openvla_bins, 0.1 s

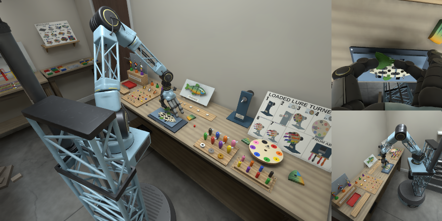R 23 -10 1231, 8 82 56, 72 34 -60, 37, tips 0 -32 158, 30 111 167, 0 28 160, -30 111 168. Base. Camera 773, -4 -81 -59

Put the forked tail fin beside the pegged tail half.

112 129 131 128 128 128 38 128 128 128 128 128 128 128 128 128 128 128 128 128 128 128
